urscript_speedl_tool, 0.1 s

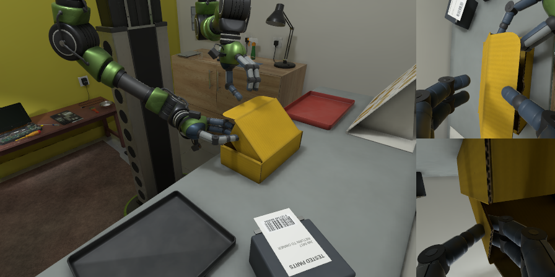R 61 327 553, 93 7 -37, 37 2 93, 0, tips 0 -8 144, 12 6 145, -12 6 145. L 98 236 650, 29 72 -64, -52 67 52, 40, tips 0 29 146, 12 -28 146, -12 -28 147. Base. Camera 435, -1 52 86, 100 3 0

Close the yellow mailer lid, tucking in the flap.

speedl(in_tool([0.002, -0.002, 0.003, 0.00, 0.00, 0.00]), a=5) # right
rq_move(255) # right
set_thumb([0.000, 0.000, 0.000]) # right
set_index([0.000, 0.000, 0.000]) # right
set_middle([0.000, 0.000, 0.000]) # right
speedl(in_tool([-0.015, 0.017, 0.049, -0.15, 0.02, -0.02]), a=5) # left
rq_move(174) # left
set_thumb([0.000, 0.000, 0.000]) # left
set_index([0.000, 0.000, 0.000]) # left
set_middle([0.000, 0.000, 0.000]) # left
set_base([0.000, 0.000, 0.00])
